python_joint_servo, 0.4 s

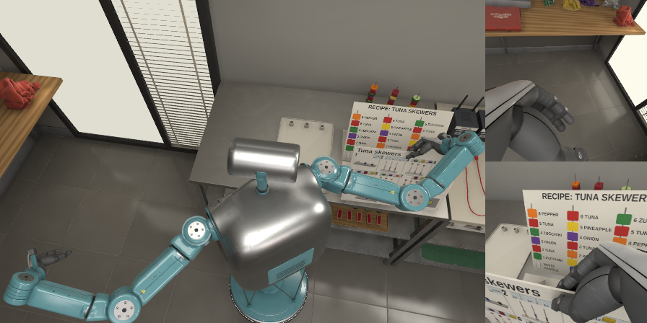R joints 105 140 -74 70 114 -108 0, 10 -632 277, 17 72 -67, 72 -55 -42, 0, tips 15 38 124, 21 49 125, 4 51 125. L joints 110 115 -68 70 102 -96 36, 218 683 340, 37 -64 -67, -52 -74 42, 36, tips 15 -21 125, 21 -72 126, 4 -72 125. Torso joints 353. Base. Camera -377 216 1433, 49 -18 -85, -44 -90 -6
right.servo_j([1.840, 2.438, -1.290, 1.218, 1.998, -1.891, -0.004])
right.gripper.move(0.000)
right.move_thumb(0.015, 0.038, 0.124)
right.move_index(0.021, 0.049, 0.125)
right.move_middle(0.004, 0.051, 0.125)
left.servo_j([1.915, 2.014, -1.193, 1.226, 1.776, -1.682, 0.628])
left.gripper.move(0.036)
left.move_thumb(0.015, -0.021, 0.125)
left.move_index(0.021, -0.072, 0.126)
left.move_middle(0.004, -0.072, 0.125)
torso.move(0.353)
base.move(0.000, 0.000, 0.000)

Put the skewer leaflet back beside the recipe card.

right.servo_j([1.873, 2.392, -1.350, 1.182, 1.966, -1.845, -0.023])
right.move_thumb(0.022, 0.075, 0.104)
right.move_index(0.018, 0.025, 0.112)
right.move_middle(0.005, 0.040, 0.119)
left.move_thumb(0.015, -0.022, 0.125)
left.move_index(0.021, -0.073, 0.126)
left.move_middle(0.005, -0.073, 0.125)
